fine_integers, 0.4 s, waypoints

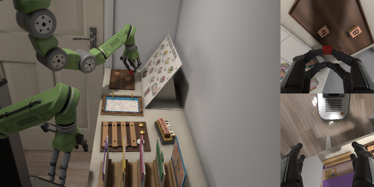R 376 -95 101, 0 0 -100, 0 100 0, 126, tips 18 -74 147, 18 74 147, -18 74 147, -18 -74 147. L 321 710 68, 9 24 -97, -93 36 0, 20, tips 18 17 146, 18 -19 146, -18 -6 142, -18 5 141. Base. Camera 715 -569 743, -21 82 -54, 95 30 8
37642,-9455,10074,-1,-31398,29,12610,1842,-7386,14666,1842,7367,14672,-1842,7368,14672,-1842,-7368,14672,32096,70966,6822,-16455,24068,2205,2013,1833,1747,14561,1842,-1866,14558,-1842,-609,14155,-1842,512,14137,0,0,0

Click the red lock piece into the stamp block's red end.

37633,-9456,10079,-1,-31400,6,12610,1842,-7381,14669,1842,7362,14675,-1842,7362,14675,-1842,-7362,14675,34860,63893,11699,-12988,25914,1765,552,1833,84,13867,1842,532,13563,-1842,454,13635,-1842,-554,13601,-2,-6,0
